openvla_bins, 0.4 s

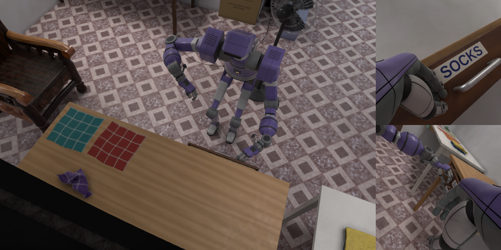R 21 -190 1658, 11 61 78, 70 51 -50, 36, tips 15 21 124, 24 72 125, 6 72 125, -10 40 66. L 319 228 1591, -61 72 34, 53 4 85, 6, tips 15 -36 124, 24 -57 125, 6 -58 125, -10 -40 66. Base. Camera 2184, 1 -52 -86

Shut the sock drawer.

128 128 128 128 128 128 95 128 128 128 128 128 128 128 128 128 128 128 128 120 145 118 128 128 128 20 128 128 128 128 128 128 128 128 128 128 128 128 128 128 128
